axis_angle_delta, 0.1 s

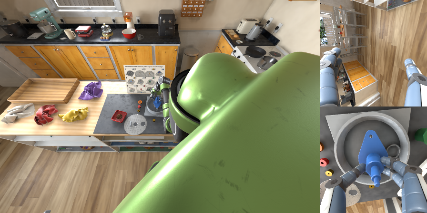R 462 -540 128, -4 -3 -100, -84 -54 5, 28, tips 0 -22 145, 12 22 146, -12 23 146. L 408 408 266, 71 41 -57, -49 -28 -82, 126, tips 0 75 145, 12 -74 147, -12 -74 147. Base. Head -54 56. Camera 75 -59 922, 33 -45 -83, -81 -59 0

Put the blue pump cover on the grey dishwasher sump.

right position: 0.0 0.0 -0.2; rotation: 0.78 0.45 -0.44 0.6; gripper: 1.3; thumb: 0.0 1.2 -0.4; index: 0.0 -1.0 -0.3; middle: 0.0 -0.9 -0.2
left position: -0.1 0.0 0.0
base: 0.0 0.0 0.0
